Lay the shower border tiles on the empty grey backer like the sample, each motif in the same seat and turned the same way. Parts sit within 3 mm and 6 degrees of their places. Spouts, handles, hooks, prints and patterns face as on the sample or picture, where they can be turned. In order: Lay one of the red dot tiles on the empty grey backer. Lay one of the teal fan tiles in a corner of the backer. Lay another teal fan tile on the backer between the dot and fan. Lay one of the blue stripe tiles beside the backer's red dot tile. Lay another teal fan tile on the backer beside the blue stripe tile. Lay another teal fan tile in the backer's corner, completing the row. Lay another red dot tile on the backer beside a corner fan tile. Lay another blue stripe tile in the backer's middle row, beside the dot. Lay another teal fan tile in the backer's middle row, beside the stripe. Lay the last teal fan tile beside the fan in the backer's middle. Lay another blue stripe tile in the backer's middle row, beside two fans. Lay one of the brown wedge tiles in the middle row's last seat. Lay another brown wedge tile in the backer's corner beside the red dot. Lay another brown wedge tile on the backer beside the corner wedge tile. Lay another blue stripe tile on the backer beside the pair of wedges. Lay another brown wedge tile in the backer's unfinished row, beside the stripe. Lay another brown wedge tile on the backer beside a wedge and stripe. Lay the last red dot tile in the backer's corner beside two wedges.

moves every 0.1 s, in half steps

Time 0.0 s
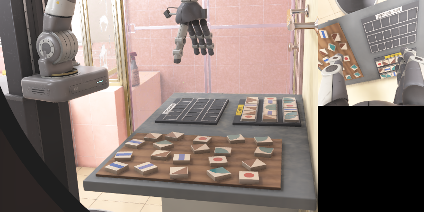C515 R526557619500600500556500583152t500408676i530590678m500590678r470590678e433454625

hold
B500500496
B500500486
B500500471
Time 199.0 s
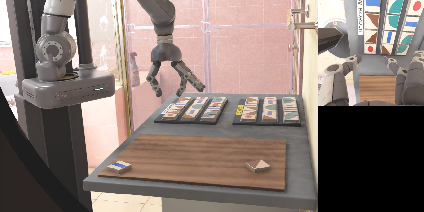C515 R505590628503600499596497473052t500461676i530619662m500536679r470625657e435452615

R501430502i500503497
R502448499
R502468499i500503497
Ri500507494
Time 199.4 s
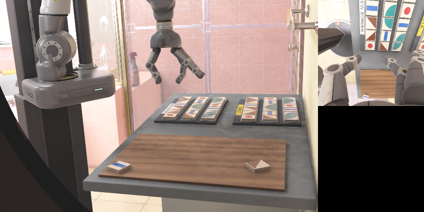C515 R505580628502600499596497473052t500461676i530617663m500536679r470625656e426450615

hold
hold
hold
hold
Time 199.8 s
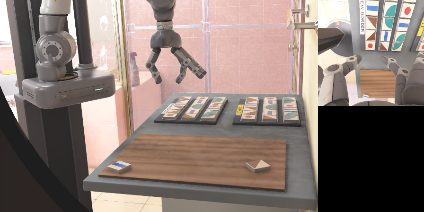C515 R505580628502600499596498473052t500461676i530625657m500536679r470625656e426451615

hold
hold
hold
hold
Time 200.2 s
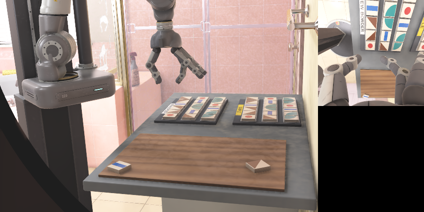C515 R505580628502600499596498473052t500461676i530625657m500536679r470625656e426451615

hold
hold
hold
hold
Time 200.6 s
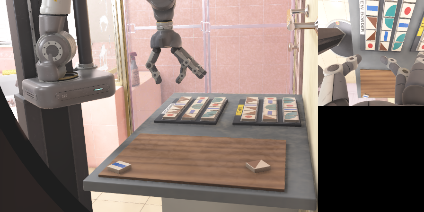C515 R505580628502600499596498473052t500461676i530625657m500536679r470625656e426451615

done
